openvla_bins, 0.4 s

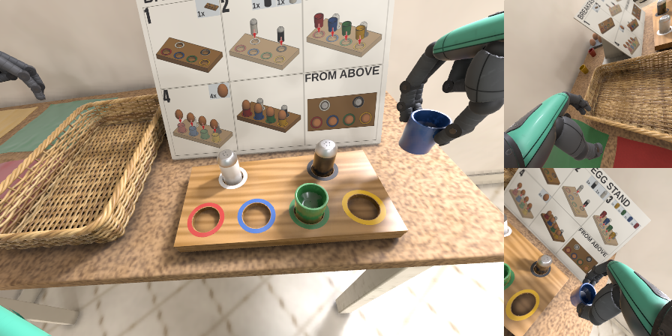R 223 -59 258, 11 66 74, -19 -72 67, 36, tips 15 20 124, 24 70 125, 7 72 126, -10 43 56, -22 42 51. L -464 -131 395, 12 66 74, -72 57 -39, 65, tips 15 -7 124, 24 -87 126, 7 -87 125, -10 -40 66, -22 -39 59. Base. Head 19 28. Camera 1092, -12 -66 -74

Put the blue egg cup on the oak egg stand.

78 151 108 123 104 100 56 128 128 128 128 128 128 128 128 128 128 128 128 128 128 128 128 128 128 128 128 128 172 128 128 128 128 128 128 128 128 128 128 128 128 128 128 128 128 128 128 128 128
